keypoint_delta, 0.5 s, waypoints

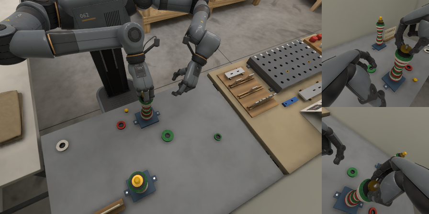R -26 531 363, 0 100 0, 32 0 -95, 26, tips 16 25 123, 25 67 125, 6 68 125, -13 41 57. L 93 563 427, -57 82 4, -5 -9 99, 39, tips 17 -8 116, 27 -84 117, 6 -43 75, -13 -40 66. Camera 1555, 5 87 49, 100 -6 0

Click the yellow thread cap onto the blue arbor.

R500500500511500486489500510t503513497i499494499m500493497r500502499 L500500500500501495499501504t500500500i500500500m500500500r500500500
